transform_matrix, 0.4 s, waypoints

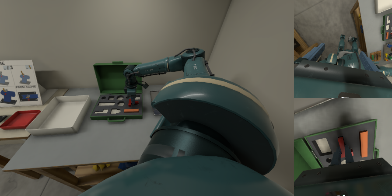R 401 -471 56, 1 0 -100, -53 85 0, 13. L 310 169 563, 0 0 -100, 0 -100 0, 110. Base. Head -60 41. Camera 71 -73 521, 38 -66 -65, -87 -50 0
right matrix: -0.850 -0.527 0.011 0.401 -0.527 0.850 0.003 -0.471 -0.011 -0.003 -1.000 0.056; gripper: 0.013
left matrix: 1.000 0.001 0.000 0.310 0.001 -1.000 -0.002 0.169 0.000 0.002 -1.000 0.563; gripper: 0.110
base: 0.000 0.000 0.000
head: -1.051 0.710

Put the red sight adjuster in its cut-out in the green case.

right matrix: -0.850 -0.527 0.010 0.401 -0.527 0.850 0.003 -0.471 -0.010 -0.003 -1.000 0.047; gripper: 0.007
left matrix: 1.000 0.001 0.000 0.309 0.001 -1.000 -0.002 0.169 0.000 0.002 -1.000 0.563
